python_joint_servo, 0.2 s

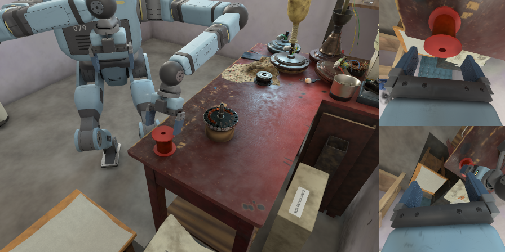R joints 98 1 -80 76 -84 102 -104, 581 101 285, 0 0 -100, 0 100 0, 94. L joints 96 43 -105 94 87 -56 15, 689 228 104, 32 -25 -91, 61 79 0, 94. Torso joints 156. Camera 1323 196 624, -76 14 -64, 19 98 0
right.servo_j([1.714, 0.019, -1.400, 1.319, -1.473, 1.773, -1.819])
right.gripper.move(0.094)
left.servo_j([1.668, 0.759, -1.826, 1.649, 1.521, -0.972, 0.258])
left.gripper.move(0.094)
torso.move(0.156)

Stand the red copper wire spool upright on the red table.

right.servo_j([1.713, 0.019, -1.401, 1.320, -1.474, 1.772, -1.818])
left.servo_j([1.630, 0.741, -1.837, 1.624, 1.500, -0.933, 0.255])
torso.move(0.157)
